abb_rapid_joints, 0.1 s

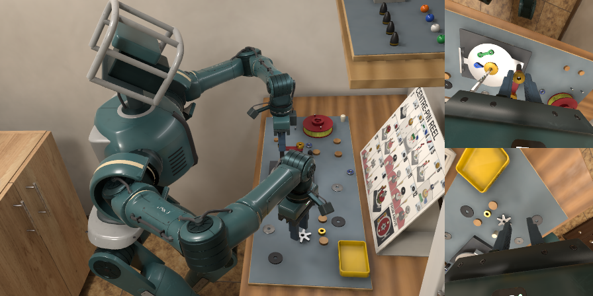R joints 109 43 -105 106 -78 84 -89, 445 -177 104, 0 0 -100, -51 -86 0, 33. L joints 87 45 -75 117 94 -102 -104, 393 163 113, 0 0 -100, -7 100 0, 23. Torso joints 291. Base. Camera 452 -965 976, -17 78 -60, 99 13 -11
T_ROB_R: MoveAbsJ [108.7,43.1,-105.2,105.7,-77.7,84.1,-89.4], vmax, fine, tool0;
T_ROB_R: g_MoveTo 32.8;
T_ROB_L: MoveAbsJ [86.6,45.3,-75.3,116.7,93.7,-102.0,-104.3], vmax, fine, tool0;
T_ROB_L: g_MoveTo 23.0;
Set_torso [290.7];
Set_base [0.0,0.0,0.0];

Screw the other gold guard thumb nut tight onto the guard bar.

T_ROB_L: MoveAbsJ [86.5,45.3,-75.2,116.7,93.6,-102.0,-106.8], vmax, fine, tool0;
T_ROB_L: g_MoveTo 14.9;
Set_base [-0.2,-0.2,0.0];
